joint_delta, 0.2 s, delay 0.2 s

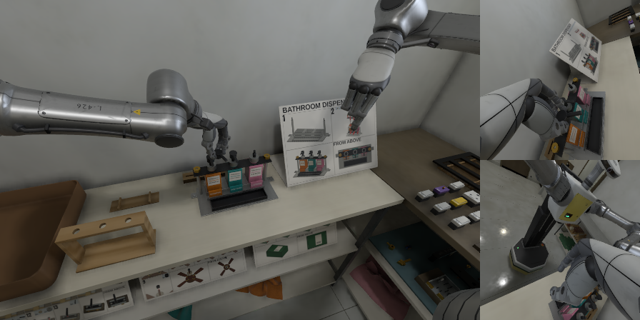R joints 101 90 -99 81 -39 104 64, 491 -421 342, 5 -1 -100, -61 79 -4, 20, tips 14 25 134, 16 76 135, 7 47 80, -11 44 71. L joints 100 39 -90 109 70 -47 56, 623 -97 218, 0 -2 -100, -67 74 -1, 15, tips 16 -35 134, 26 -68 135, 6 -65 135, -11 -47 60. Torso joints 694. Base. Head -16 39. Camera 138 -26 580, 75 -22 -63, -28 -96 0

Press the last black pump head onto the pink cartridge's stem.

R500500500501501500501499t500500500i500500500m500500500r500500500 L503344554242718530159486t499483494i498510497m500508496r500500500 B500500500
